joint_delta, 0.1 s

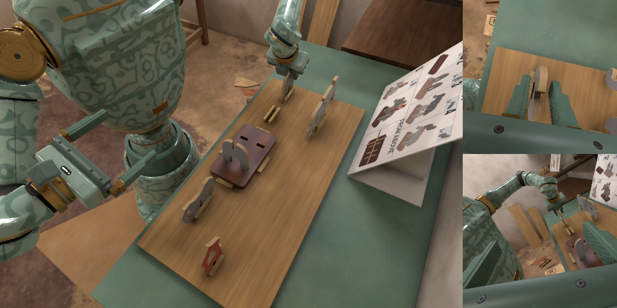R joints 35 38 7 109 -87 109 -65, 413 -212 318, -9 99 -7, 96 7 -26, 110. L joints 108 56 -112 120 -147 127 119, 406 345 108, -8 47 -88, 99 16 0, 26. Torso joints 290. Camera 771 -308 681, -42 41 -81, 75 66 -5

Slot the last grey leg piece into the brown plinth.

L460495503488487470523497
